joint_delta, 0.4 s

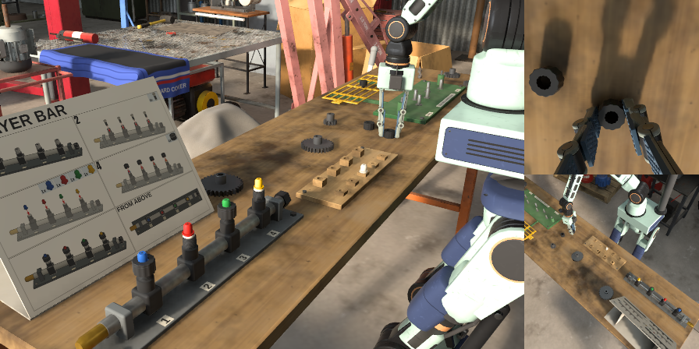R joints 75 55 37 108 -54 37 -113, 354 -334 24, 0 1 -100, -94 -34 0, 31. Torso joints 380. Base. Camera -115 1066 528, 49 -77 -41, -84 -54 1

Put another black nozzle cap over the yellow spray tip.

R504496505502502504491469 B500500500
